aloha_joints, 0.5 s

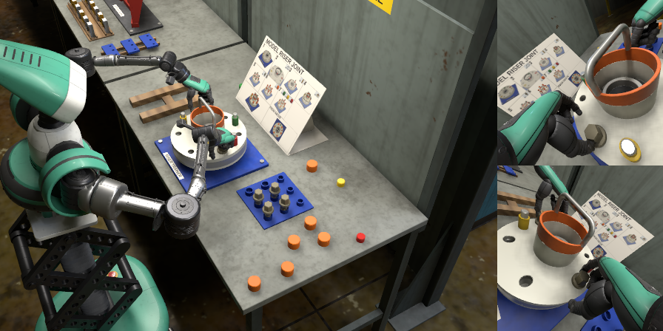R joints 86 48 -82 108 66 -53 35, 531 -55 955, 1 13 -99, 85 53 7, 34, tips 16 19 125, 18 92 126, 7 44 74, -10 40 66, -21 39 60. L joints 81 56 -73 95 82 -53 10, 585 184 959, -1 -14 -99, -87 49 -7, 37, tips 16 -7 125, 15 -75 125, 7 -43 74, -10 -40 66, -22 -39 60. Torso joints 249. Base. Camera -25 -1310 2220, 34 63 -70, 88 -48 -1
[1.414, 0.978, -1.283, 1.658, 1.438, -0.922, 0.166, 0.38, 0.016, -0.007, 0.125, 0.015, -0.075, 0.125, 0.007, -0.043, 0.074, -0.010, -0.040, 0.066, -0.022, -0.039, 0.060, 1.495, 0.839, -1.430, 1.887, 1.160, -0.928, 0.604, 0.35, 0.016, 0.019, 0.125, 0.018, 0.092, 0.126, 0.007, 0.044, 0.074, -0.010, 0.040, 0.066, -0.021, 0.039, 0.060, 0.249, 0.000, 0.000, 0.000]

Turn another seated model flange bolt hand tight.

[1.384, 1.053, -1.273, 1.831, 1.365, -0.917, 0.287, 0.25, 0.014, -0.020, 0.124, 0.015, -0.075, 0.125, 0.007, -0.043, 0.074, -0.010, -0.040, 0.066, -0.021, -0.039, 0.059, 1.490, 0.731, -1.420, 1.817, 1.113, -0.961, 0.655, 0.25, 0.016, 0.019, 0.124, 0.015, 0.073, 0.125, 0.007, 0.044, 0.073, -0.010, 0.040, 0.066, -0.021, 0.039, 0.060, 0.249, 0.000, -0.001, -0.003]
